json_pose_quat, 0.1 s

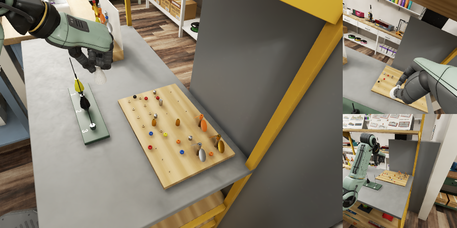R 579 -78 251, 12 22 -97, 95 -30 5, 0, tips 20 42 148, 22 69 150, 8 54 76, -13 52 68. Base. Camera 408 -553 570, 48 51 -72, 77 -64 6
{"arm": {"position": [0.579, -0.078, 0.251], "rotation": [0.052, -0.797, -0.591, -0.114], "gripper": 0.000, "thumb": [0.020, 0.042, 0.148], "index": [0.022, 0.069, 0.150], "middle": [0.008, 0.054, 0.076], "ring": [-0.013, 0.052, 0.068]}, "base": [0.000, 0.000, 0.000]}

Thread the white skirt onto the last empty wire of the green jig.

{"arm": {"position": [0.542, -0.061, 0.251], "rotation": [0.057, -0.798, -0.590, -0.110], "thumb": [0.021, 0.055, 0.144], "index": [0.023, 0.058, 0.146]}, "base": [0.000, 0.000, -0.001]}
